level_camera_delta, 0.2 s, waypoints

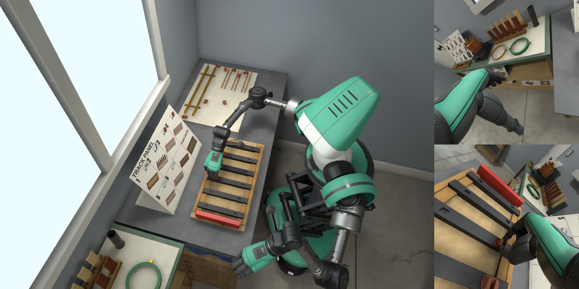R -9 1193 712, -6 100 -8, -30 -9 -95, 2, tips 16 34 123, 16 58 126, 7 45 63, -10 43 56, -22 42 51. L 110 1020 278, -1 100 1, 95 1 30, 96, tips 15 12 123, 21 -106 124, 4 -106 125, -13 -107 122, -28 -104 102. Base. Camera 2046, 0 80 60, 100 0 0

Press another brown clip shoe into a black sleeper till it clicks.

R498505498504500496498t501508497i501490497m500500500r500500500l500500501 L500500500 B500500500
